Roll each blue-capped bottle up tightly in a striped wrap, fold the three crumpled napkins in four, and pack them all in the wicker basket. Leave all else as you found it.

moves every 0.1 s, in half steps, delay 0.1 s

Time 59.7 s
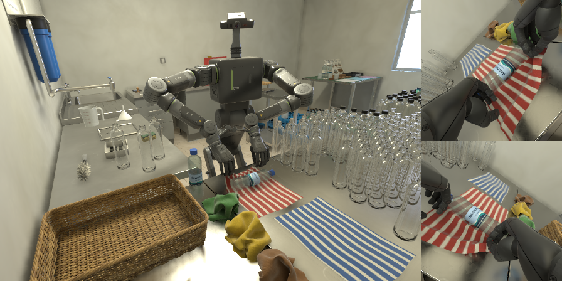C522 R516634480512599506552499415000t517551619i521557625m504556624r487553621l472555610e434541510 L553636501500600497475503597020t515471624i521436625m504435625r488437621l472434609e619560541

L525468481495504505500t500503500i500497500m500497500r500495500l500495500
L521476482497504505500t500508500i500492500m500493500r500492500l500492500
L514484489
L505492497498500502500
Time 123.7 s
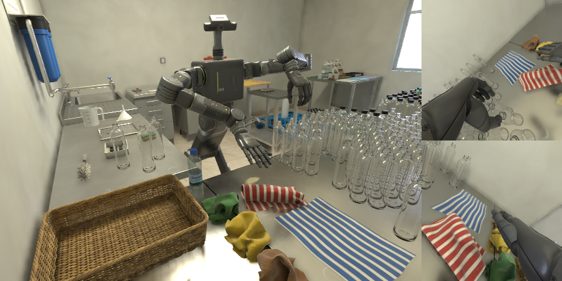C522 R540612453510597476536474410030t556604574i527644596m504653602r483644598l460623585e455536482 L594559501500600500462500593045t515483624i521423625m504423625r487423621l472421610e631523589

Rt503498501i499498502
Rt518482511i498491510m500493506r500498502
Rt521453529i496482517m500479516r502489510l502497504
Rt500425543i495468523m499470517r503482515l505495507
Rt457412538i496475516m499470514r504476517l508489512
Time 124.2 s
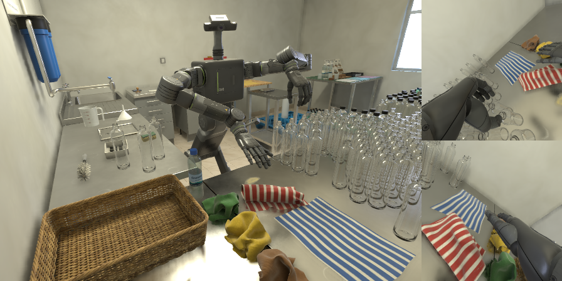C522 R540612453510597476536474410040t573585587i525635607m504644610r483641601l461622586e455536482 L594559501500600500462500593045t515483624i521423625m504423625r487423621l472421610e631523588

Rt446431521m500475508r503475513l508487511
Rt455461504i500492503m500484504r502483508
Rt478482497r501490504l503496503
Rt490493498
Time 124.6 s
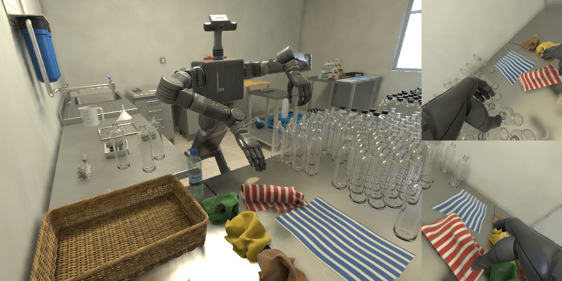C522 R540612453510597476536474410096t525495625i521609623m504609625r487611620l470608599e455536482 L594559501500600500462500593045t515483624i521423625m504423625r487423621l472421610e631523589

hold
Rt499501500i500497501m500497500r500496500l500498502
R504498501500502502500t500501500i500499501m500499500r500498500l500498502
R510498498502504502500t500502501i500497502m500498501l501496502
